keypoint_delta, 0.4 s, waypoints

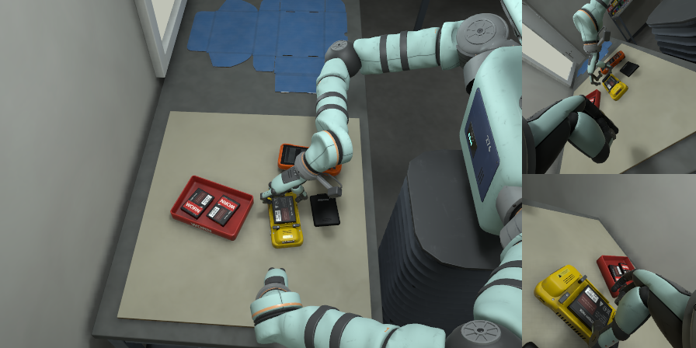R 27 919 573, -1 100 0, -100 -1 -9, 36, tips 13 6 94, 12 73 95, 5 37 62. L 10 861 321, 0 100 -1, 11 -1 -99, 0, tips 18 -37 68, 15 -40 104, 5 -37 62. Base. Camera 981, -2 81 58, 100 3 0

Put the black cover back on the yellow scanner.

R542494502506500501494500501t500496505i500504506m500500499 L511507517496501532496495532t500500500i500499500m500500500 B500500500
